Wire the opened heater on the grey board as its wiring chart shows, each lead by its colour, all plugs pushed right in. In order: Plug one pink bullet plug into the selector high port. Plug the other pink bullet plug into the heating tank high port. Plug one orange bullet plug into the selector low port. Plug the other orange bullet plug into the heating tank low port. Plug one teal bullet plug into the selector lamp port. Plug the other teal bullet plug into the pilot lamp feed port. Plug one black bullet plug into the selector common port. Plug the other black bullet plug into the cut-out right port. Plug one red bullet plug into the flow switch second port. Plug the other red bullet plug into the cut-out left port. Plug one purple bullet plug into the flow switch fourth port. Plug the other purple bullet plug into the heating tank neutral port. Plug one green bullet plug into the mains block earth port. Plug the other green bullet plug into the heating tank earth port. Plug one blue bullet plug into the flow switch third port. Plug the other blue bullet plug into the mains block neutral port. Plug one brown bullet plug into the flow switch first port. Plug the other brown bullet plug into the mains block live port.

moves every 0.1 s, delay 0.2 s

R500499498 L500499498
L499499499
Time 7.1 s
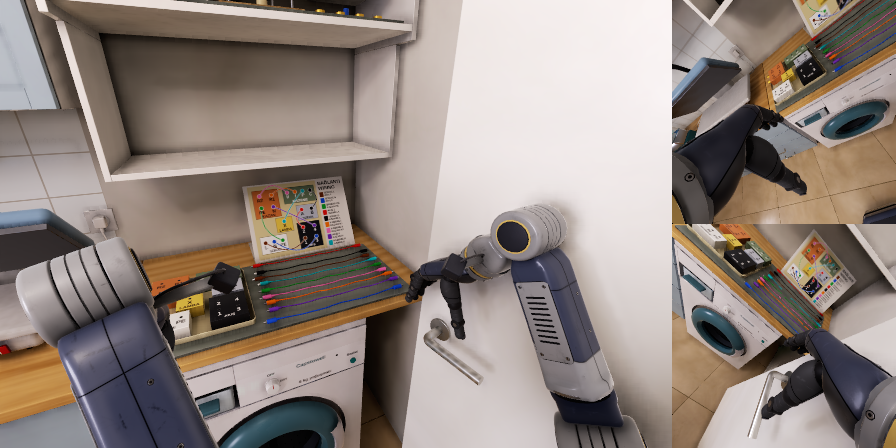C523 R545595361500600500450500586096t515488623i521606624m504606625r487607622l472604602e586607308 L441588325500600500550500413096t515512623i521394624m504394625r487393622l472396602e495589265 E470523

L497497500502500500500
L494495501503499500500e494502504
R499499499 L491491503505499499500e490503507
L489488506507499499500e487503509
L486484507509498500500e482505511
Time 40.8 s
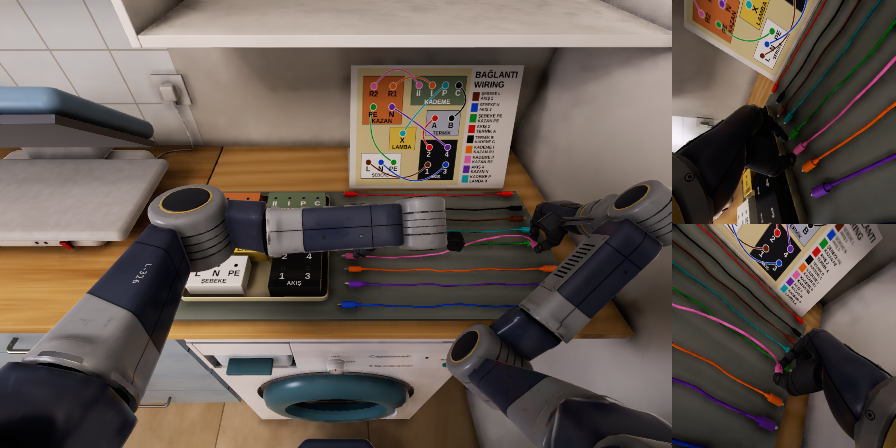C548 R605625345509600500499500600001t516536625i516558626m507545563r490543556l478542551e557622283 L511626345458591500500500400009t515470625i515436625m506456574r490460566l478461560e453576313 E500548

L501509500500500515500t500502500i500499500m500500501r500500501
L501509500500500515500
L500511499501501515500
L500512499501501515500
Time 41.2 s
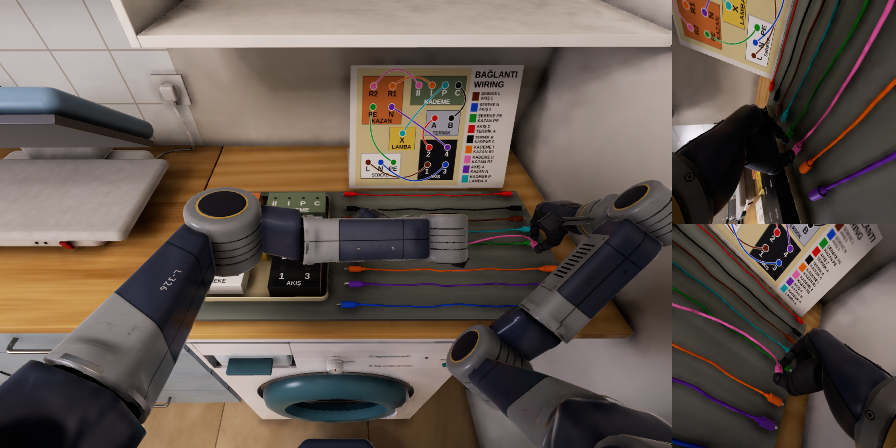C548 R605625345509600500499500600001t516536625i516558626m507545563r490543556l478542551e557622283 L511630345438579500500500400004t515467624i516439625m506457574r490460566l479461559e464576312 E500548

L501510499500500513500
L501507499500500510500
L499504499501500505500r500500499
R499499499
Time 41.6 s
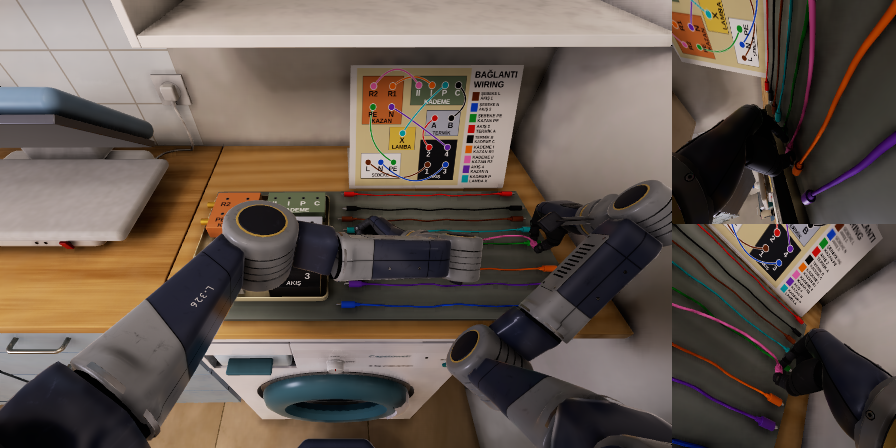C548 R605625345509600500499500600001t516536625i516558626m507545563r490543556l478542551e557622283 L511634346423564501499500400007t515469624i516437625m506457575r490460567l479461560e475578308 E500548

Rt501513496i502488496 L498501499500500500500t501497500i500502500m500500499
Lt501493498i501506498m500500497r500500498l500500498
Lt501491498i501508498r500500497
Li501506498m500500497l501500497
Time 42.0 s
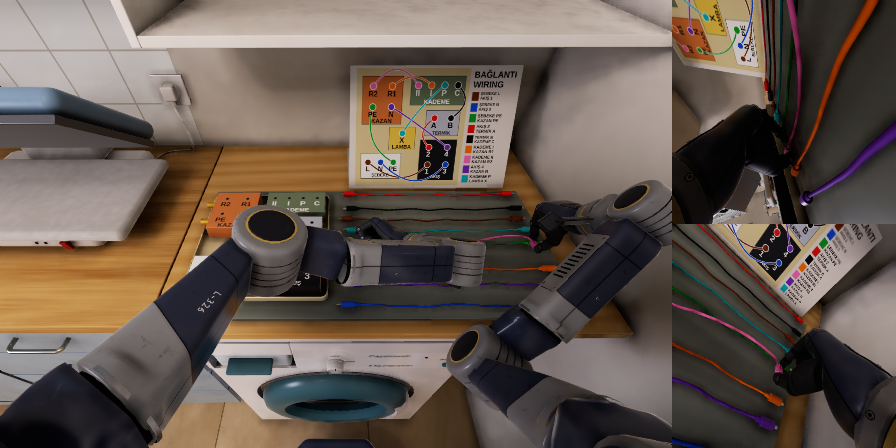C548 R604625345509600500499500600001t516536625i516558626m507545563r490543556l478542551e557622284 L511635346421561501499501400007t515469624i515438625m506457574r490460566l479461559e477579306 E500548

Lt501496499m500500497r500500497
Lt501497499i501503499m500500497r500500497l501500498
Lt501496499i501505499m500500497l500500498
Lt502489496i502512496m500500497r500499498l500500498
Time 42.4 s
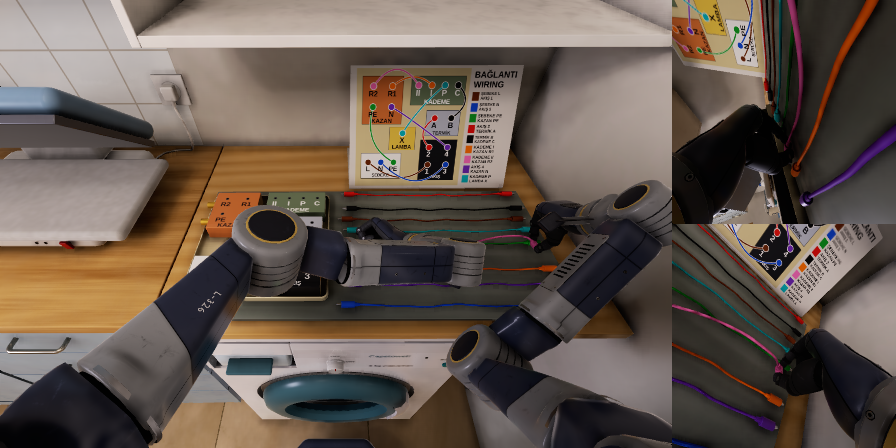C548 R605625345509600500499500600001t516536625i516559626m507545563r490543556l478542551e557622284 L511635346421561501499501400001t515464623i516440624m506456570r490460562l479461556e478579306 E500548

Lt502480493i503521492m500500497r500499498l500499498
Lt503480492i504522491m500500497r500499497l500499498
R498499499 L499499499t503480492m500500497l500499498
R494498500500500501500 L503494504500500497500t503480492i504522491r499499498l500499498
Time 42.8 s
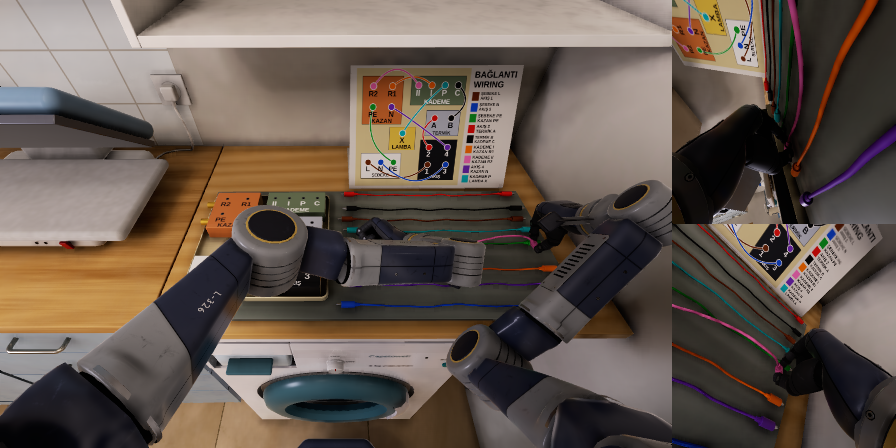C548 R605625345509600500499500600001t516536625i516559626m507545563r490543556l478542551e557622284 L511635346421561501499501400000t515463623i516441624m507456567r490459560l479460554e478579306 E500548

R489497501499499502500 L508489510500500493500m500499498r499499498
R488497502499498503500 L509485515502498488500t504483493i499518492m500499498l500499499e497486505
R488497502500499503500t500513496 L507484517503497484500t506490497i498510496r500499498l500499499e490487507
R490497501500499502500 L505484515503497482500t506492498i498507497e484491508
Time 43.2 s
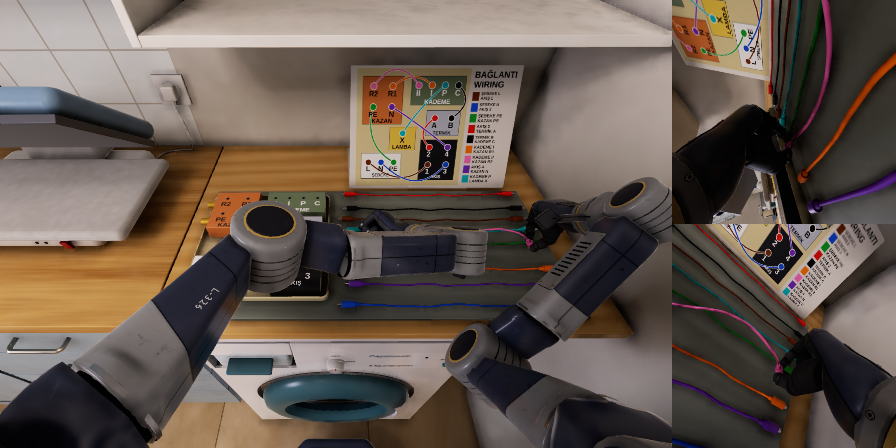C548 R602624345507600499499501600001t516536625i516559626m507545563r490543556l478542551e556621284 L514632349425566501500501400000t512463623i520442625m507456564r490458557l479459552e478578307 E500548

R492498501500499502500 L503486512503497483500i501507498r500499499
R490497505499498504500 L501490507502498487500
R488496510499498505500 L501493504502499490500t501491497r500499500
R487495513499497506500 L501494503502498489500t500490497i501510497
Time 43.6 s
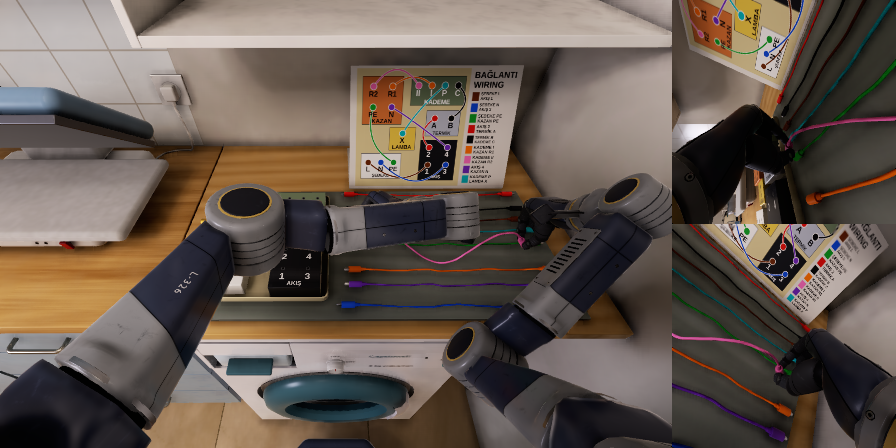C548 R598624347502600499497501600001t515536625i516559626m507545563r490543556l478542551e556621284 L517626356444583501506505400001t517464624i516441625m507455563r490458556l478458551e472573310 E500548

R485495514499497508500 L500492504503497486500
R485493517499496509500 L498490503503497483500
R484493519498496509500 L497490501503497482500
R484492520498496510500 L497491500503497482500e474502504
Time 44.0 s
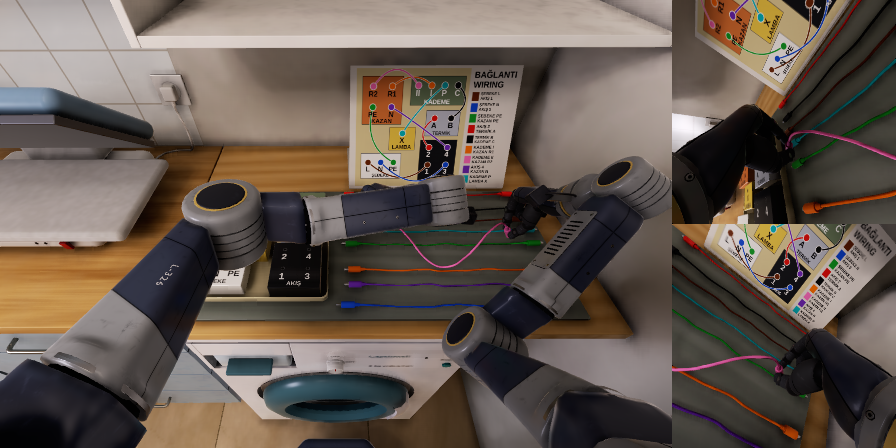C548 R592622352493600497493502600001t515536625i516559626m507545563r490543556l478542551e555617289 L518624358458591502509507401001t516464624i516441625m507455563r490457556l478458551e465573312 E500548

R485492520499495510500 L497492499503497483500
R486492518499496510500 L497492498503497483500
R485492518499496510500 L496492497503497482500
R484492517499495510500 L495492497503497482500
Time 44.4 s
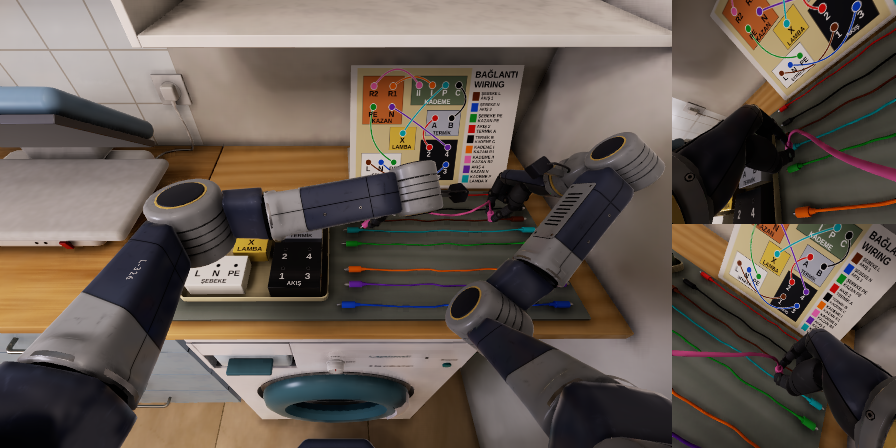C548 R584618362477597493484504599001t515536625i516559626m507545563r490543556l478542551e557610296 L519620358487599506517508402001t516464624i516441625m507455563r490457556l478458551e453574314 E500548

R484492515499496511500 L495492498503497483500
R485492514498496510500 L495492499503497483500e475511495
R484492514498496510500 L495492500503497482500e475511494
R484492513499496510500 L495492501502497482500
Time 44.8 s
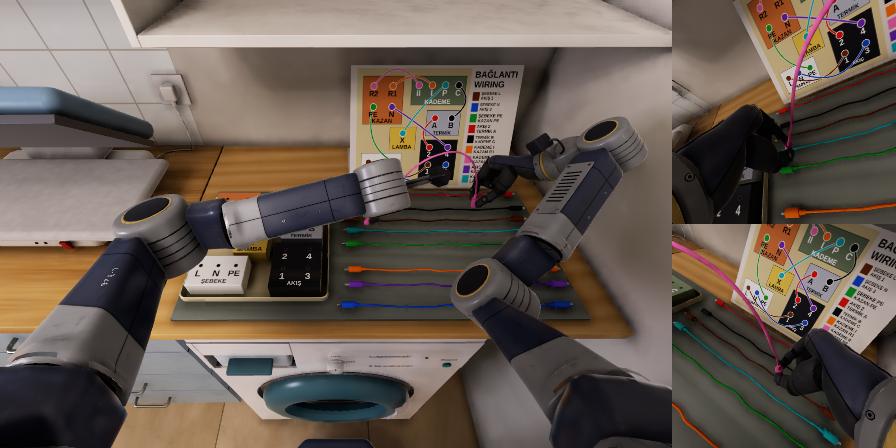C548 R578616369463592488478503597001t515536625i516559626m507545563r490543556l478542551e558603301 L518617358511599510522507403001t516464624i516441625m507455563r490457556l478458551e442580312 E500548

R484491512499496510500 L495492503502497483500
R485492510499496509500 L496492505503497483500t500491497
R486493509499497508500 L497491506503497483500
R488493508499497506500 L498491506503497484500
